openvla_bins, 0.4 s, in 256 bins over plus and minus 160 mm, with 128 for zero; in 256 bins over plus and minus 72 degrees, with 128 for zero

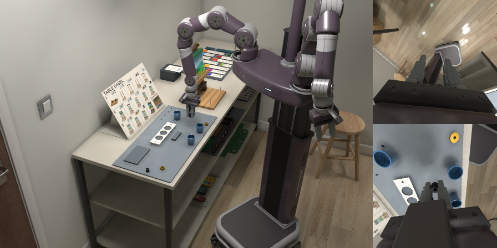R 24 -53 2232, -1 83 55, 91 23 -33, 16. L 532 41 1533, 26 76 60, -96 29 5, 40. Base. Camera 2112, 0 -83 -56

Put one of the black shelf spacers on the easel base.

147 104 163 128 138 134 0 128 129 128 128 128 128 109 128 128 128
